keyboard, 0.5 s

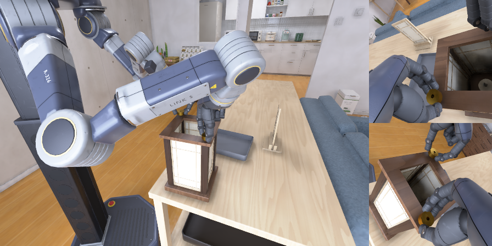R 52 259 416, 0 100 0, -17 0 99, 19, tips 16 29 124, 24 63 125, 6 64 126, -10 42 56, -22 42 51. L -21 260 575, 0 100 -1, -99 0 -16, 20, tips 15 -27 124, 24 -62 125, 6 -62 126, -10 -42 57, -22 -42 51. Base. Camera 512, -2 47 88, 100 3 0

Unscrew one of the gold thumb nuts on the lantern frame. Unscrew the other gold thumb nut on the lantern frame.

R> e33 z11 thumb 0 -10 1 index 0 8 1 middle 0 9 0 ring 0 -2 2 little -1 -1 2 L> f1 e33 z10 thumb -1 10 1 index 1 -8 1 middle 0 -9 1 ring 0 1 1
